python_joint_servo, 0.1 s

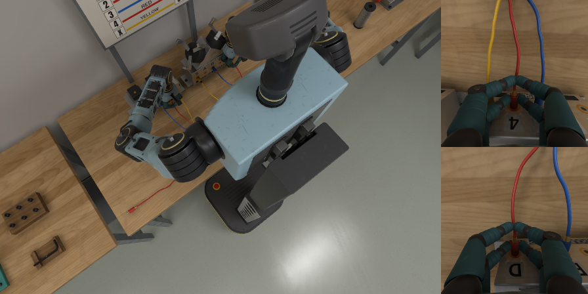R joints 45 42 -73 83 59 -72 -49, 468 -233 60, 0 0 -100, 0 100 0, 0, tips 19 -8 129, 19 7 129, -19 12 130, -19 -12 130. L joints 43 24 -70 79 49 -79 -37, 466 110 61, 1 0 -100, -5 100 0, 0, tips 19 7 126, 19 -4 126, -19 -12 129, -19 11 129. Torso joints 899. Base. Camera -114 265 1147, 25 -18 -95, -60 -80 -1
right.servo_j([0.794, 0.741, -1.277, 1.454, 1.038, -1.259, -0.856])
right.gripper.move(0.000)
right.move_thumb(0.019, -0.008, 0.129)
right.move_index(0.019, 0.007, 0.129)
right.move_middle(-0.019, 0.012, 0.130)
right.move_ring(-0.019, -0.012, 0.130)
left.servo_j([0.755, 0.427, -1.223, 1.376, 0.852, -1.387, -0.641])
left.gripper.move(0.000)
left.move_thumb(0.019, 0.007, 0.126)
left.move_index(0.019, -0.004, 0.126)
left.move_middle(-0.019, -0.012, 0.129)
left.move_ring(-0.019, 0.011, 0.129)
torso.move(0.899)
base.move(0.000, 0.000, 0.000)

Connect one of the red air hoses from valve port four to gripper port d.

right.servo_j([0.794, 0.744, -1.276, 1.458, 1.038, -1.259, -0.856])
right.gripper.move(0.018)
right.move_thumb(0.019, -0.020, 0.131)
right.move_index(0.019, 0.020, 0.131)
right.move_middle(-0.019, 0.020, 0.131)
right.move_ring(-0.019, -0.019, 0.131)
left.servo_j([0.757, 0.424, -1.222, 1.370, 0.853, -1.387, -0.644])
left.gripper.move(0.018)
left.move_thumb(0.019, 0.020, 0.131)
left.move_index(0.019, -0.020, 0.131)
left.move_middle(-0.019, -0.020, 0.131)
left.move_ring(-0.019, 0.020, 0.131)
